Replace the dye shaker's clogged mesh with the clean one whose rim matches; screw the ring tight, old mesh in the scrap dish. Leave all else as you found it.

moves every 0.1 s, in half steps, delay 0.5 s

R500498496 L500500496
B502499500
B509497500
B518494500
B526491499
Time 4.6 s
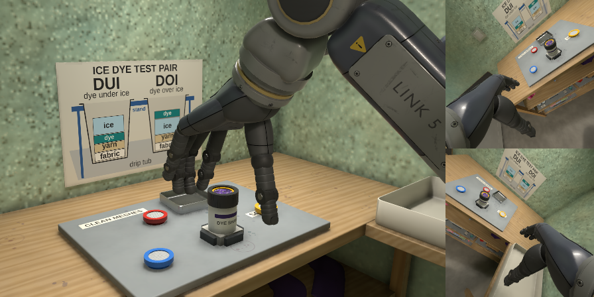C515 R595520423500600500435500576096t515488623i521606624m504606625r487607622l472604602e672516388 L502542359500600500565500424096t515512623i521394624m504394625r487393622l472396602e568543317

L496502506 B534489499
R497502504 B540487499
B546485499
B550483499
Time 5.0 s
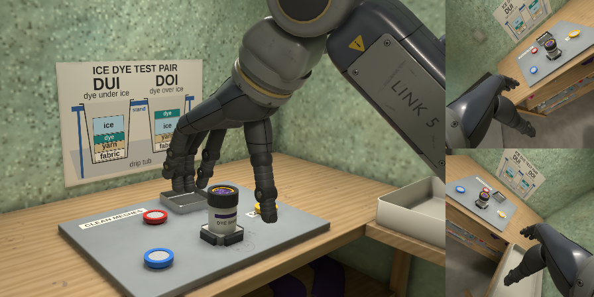C515 R594520425500600500435500576096t515488623i521606624m504606625r487607622l472604602e670516392 L501541362500600500565500424096t515512623i521394624m504394625r487393622l472396602e566543321

B553482499
B554482499
B554482499
B553482499
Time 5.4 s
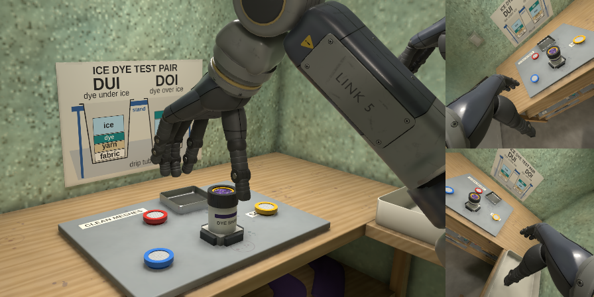C515 R587520443500600500436500576096t515488623i521606624m504606625r487607622l472604602e664516408 L494542380500600500564500424096t515512623i521394624m504394625r487393622l472396602e560543338

B550483499
B546485500
B541487500
B535488499
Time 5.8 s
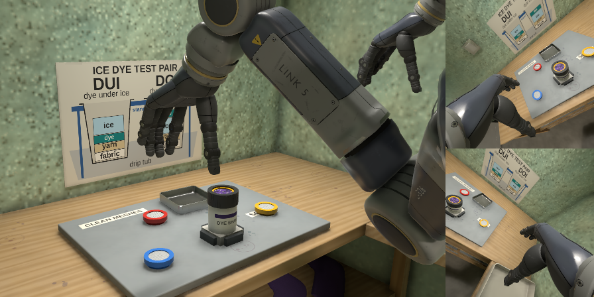C515 R578521467500600500436500577096t515488623i521606624m504606625r487607622l472604602e655516431 L485542404500600500564500423096t515512623i521394624m504394625r487393622l472396602e551543361

B527491499
B519494500
B510497500
hold
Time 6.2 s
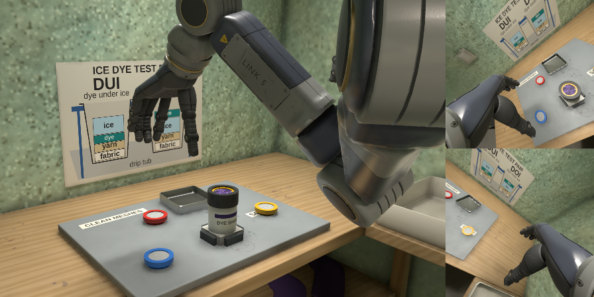C515 R570521487500600499436500577096t515488623i521606624m504606625r487607622l472604602e648516451 L477542424500600500564500423096t515512623i521394624m504394625r487393622l472396602e543543381

hold
hold
hold
hold
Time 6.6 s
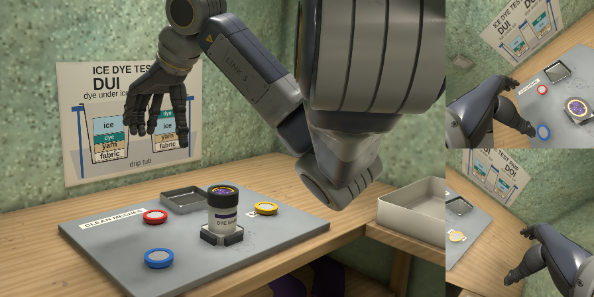C515 R567521496500600499436500577096t515488623i521606624m504606625r487607622l472604602e644516460 L474542433500600499564500423096t515512623i521394624m504394625r487393622l472396602e540543390

hold
hold
hold
hold
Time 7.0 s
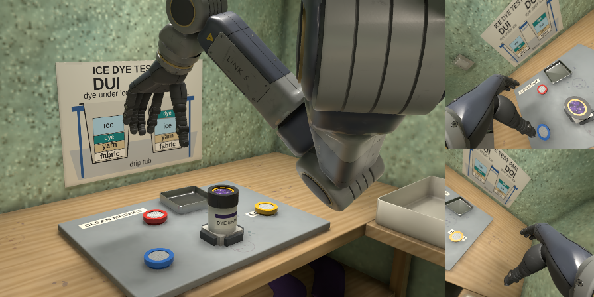C515 R568520495500600500436500577096t515488623i521606624m504606625r487607622l472604602e644516460 L474542432500600500564500423096t515512623i521394624m504394625r487393622l472396602e540543390

L500498500500502500500
L504492509501506502500
L510482520504514504500e493498504
L515474530505524506500e487498504
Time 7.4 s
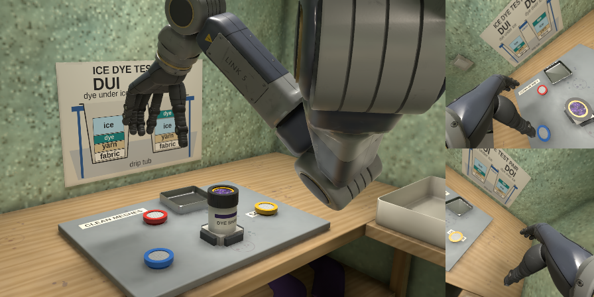C515 R567520495500600500436500577096t515488623i521606624m504606625r487607622l472604602e644516460 L474542433500600500564500423096t515512623i521394624m504394625r487393622l472396602e540543390

L522466540506530508500e481494507
L531458549506538513500e479492508
L538452555508546516500e476492510
L547448557507552519500e470490511
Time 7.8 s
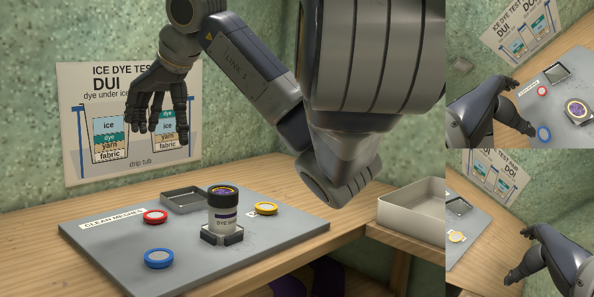C515 R567520496500600500436500577096t515488623i521606624m504606625r487607622l472604602e644516460 L475540435498600501560502420096t515512623i521394624m504394625r487393622l472396602e539542390

L555446557506558521500e465488511
L564448555505564524500e462488510
L570454550503568528500e458486510
L575460543500572531500e453484510
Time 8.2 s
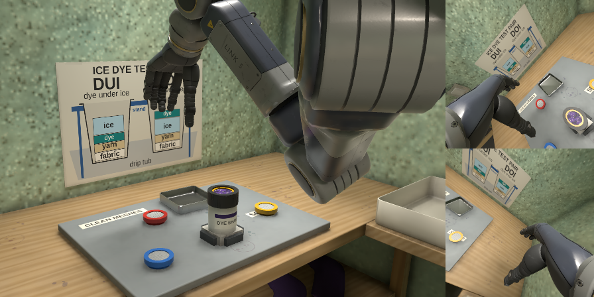C515 R567520495500600500436500577096t515488623i521606624m504606625r487607622l472604602e644516460 L481531447490599507534510406096t515512623i521394624m504394625r487393622l472396602e535541392

L578472535498574532500e451482509
L576484527494576532500e447480506
L573500517489578532500e444478504
L565514505487578531500e443476502
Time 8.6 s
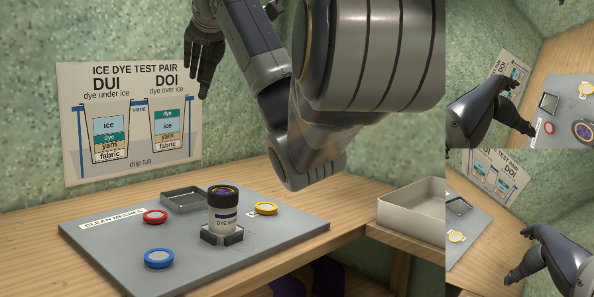C515 R567520495500600500436500577096t515488623i521606624m504606625r487607622l472604602e644516460 L494520460477596517485514402096t515512623i521394624m504394625r487393622l472396602e526537395

L554528495483574529500e441476498
L540540487479572524500e440472496
L527550478474570520500e441472494
L513556471472564516500e442472491
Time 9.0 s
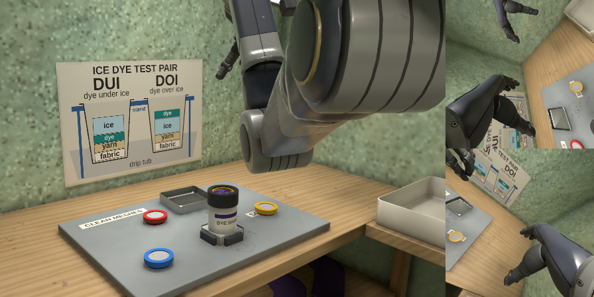C515 R567520495500600500436500577096t515488623i521606624m504606625r487607622l472604602e644516460 L511516467466590529432498426096t515512623i521394624m504394625r487393622l472396602e515533396

L498558465471558510500e443470488
L485558461470552504500e446470487
L476554456470546497500e449472483
L469548455470538493500e452468484
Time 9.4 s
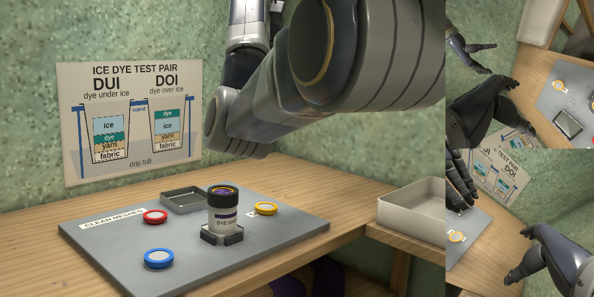C515 R567520495500600500436500577096t515488623i521606624m504606625r487607622l472604602e644516460 L520525465466588533407473475096t515512623i521394624m504394625r487393622l472396602e502527395

L462542456471532492500e458470483
L459536458476526487500e459472480
L460530460479520486500e464474482
L462522463481514485500e471478483
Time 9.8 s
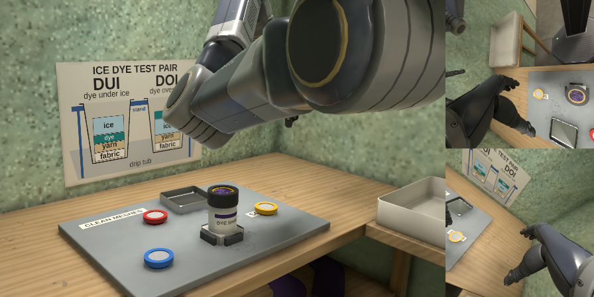C515 R567520495500600500436500577096t515488623i521606624m504606625r487607622l472604602e644516460 L518538457474593525407468519096t515512623i521394624m504394625r487393622l472396602e490522392

L463516467484510486500e477480485
L466512472488506486500e479480488
L472508476492504488500e482482491
L477506480493504490500e490488494
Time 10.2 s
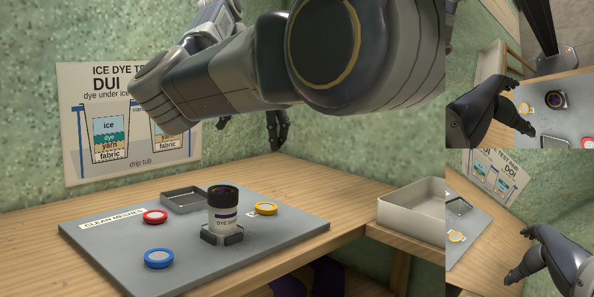C515 R567520495500600500436500577096t515488623i521606624m504606625r487607622l472604602e644516460 L510547448485598511412482543096t515512623i521394624m504394625r487393622l472396602e481516388

L481504485496502493500e491488496
L487502488498500496500
L496500493499500498500
L500500496
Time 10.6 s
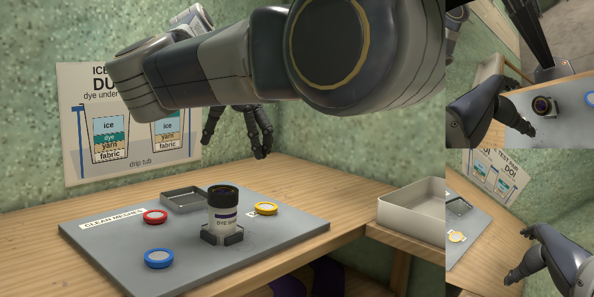C515 R567520495500600500436500577096t515488623i521606624m504606625r487607622l472604602e644517460 L503550442496600502413495549096t515512623i521394624m504394625r487393622l472396602e476512384

hold
hold
hold
hold
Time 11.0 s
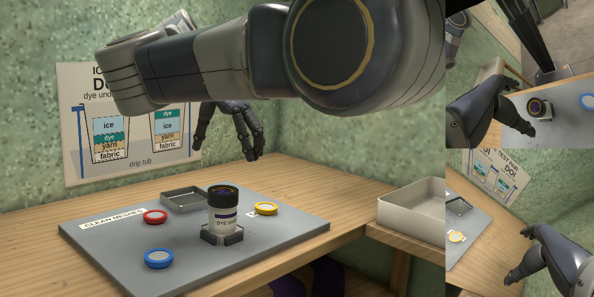C515 R567520495500600500436500577096t515488623i521606624m504606625r487607622l472604602e644516460 L500550440500600500414500550096t515512623i521394624m504394625r487393622l472396602e474511383

L499498494
L501498493
hold
L500498496
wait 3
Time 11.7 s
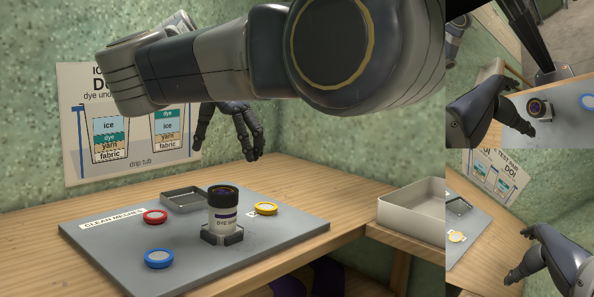C515 R567520495500600500436500577096t515488623i521606624m504606625r487607622l472604602e644516460 L500550440500600500414500550096t515512623i521394624m504394625r487393622l472396602e474511382

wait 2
L501536497t500492501i500508501m500508500r500508500l500506503e499502498
L499574498t500489501i500512501m500512500r500512500l500509505e502516499
L497586499t500488501i500513501m500512500r500512500e507528501
L499576498500500500500t500488500i500511500m500512500r500512500l501506503
L500556496t500488500i500512500m500512500r500512500l501508503
L500534496t500487500i500511500m500512500r500512500l501510502
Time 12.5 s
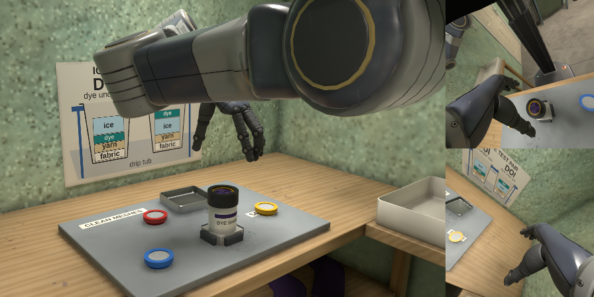C515 R567520495500600500436500577096t515488623i521606624m504606625r487607622l472604602e644516460 L500551440500600500414500550096t515512623i521395624m504394625r487393622l472396602e473511382

L500514496t500487500i500511500m500512500r500512500l500511501
Lt500489500i500511500m500512500r500511500l500512500
Lt500496500i500502500m500499500r500504500l500505500
L499500498t501484498i500507499m500501499l500502500
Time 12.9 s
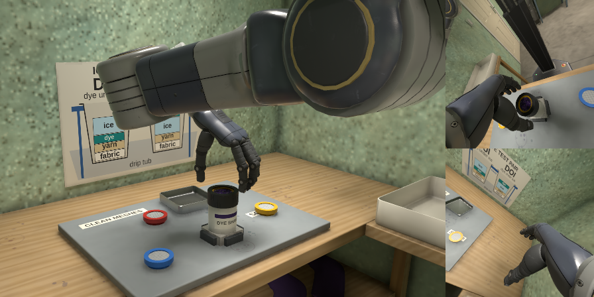C515 R567520496500600500436500577096t515488623i521606624m504606625r487607622l472604602e644516460 L500569440500600499414500550072t515497624i521411626m504409625r488409622l472405607e475517382

Lt502472495i499512498m500503498
Lt502471494i499515498m500507498
Lt502470493i499519497m500511498r500502500l500503500
Li500521496r500503500l500504500
